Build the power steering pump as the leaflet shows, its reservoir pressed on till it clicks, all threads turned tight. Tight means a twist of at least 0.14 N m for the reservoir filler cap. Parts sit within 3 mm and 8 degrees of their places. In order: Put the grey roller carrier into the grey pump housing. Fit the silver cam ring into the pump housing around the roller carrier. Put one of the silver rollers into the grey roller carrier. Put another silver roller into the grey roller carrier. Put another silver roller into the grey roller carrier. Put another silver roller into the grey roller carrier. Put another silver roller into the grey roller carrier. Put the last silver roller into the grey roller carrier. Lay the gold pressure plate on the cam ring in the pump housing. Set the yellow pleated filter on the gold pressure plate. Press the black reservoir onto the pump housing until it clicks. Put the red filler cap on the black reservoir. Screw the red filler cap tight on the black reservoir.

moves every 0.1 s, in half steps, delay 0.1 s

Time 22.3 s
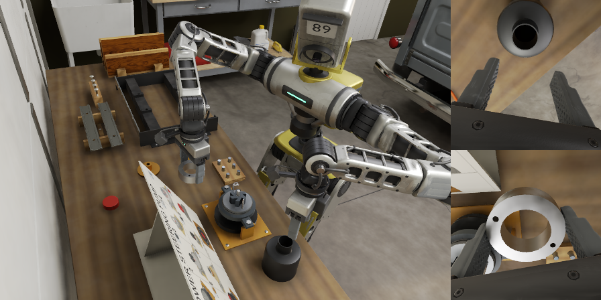C539 R493671437499600500437500578075e481600504 L554664385501600499559500581058e626618381

R613486452502454499500e547498435
R599502457499454498500e543506440
R582518467499454498500
R552520480499464498500
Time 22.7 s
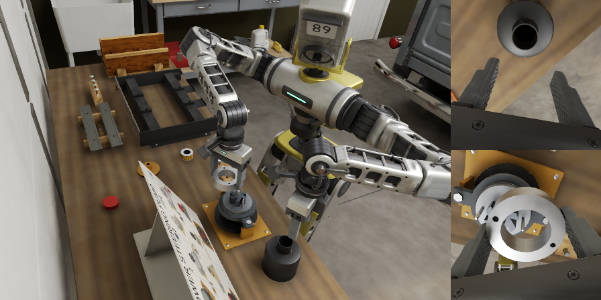C539 R516670427500600500414500551075e490601491 L555664385501600499559500581058e626618381

R521510492
R503500498500496500500
hold
hold
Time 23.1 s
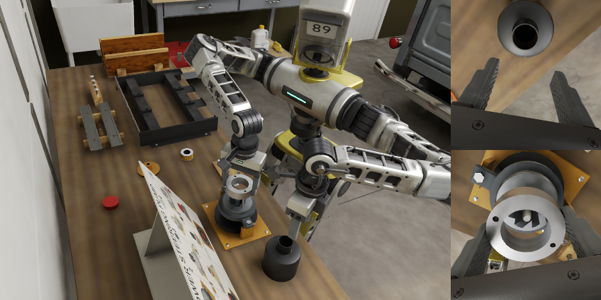C539 R521673425500600500408500540075e491603489 L554664385501600499559500581058e626618381

R498500501
R498504501
R498506501
R498508501
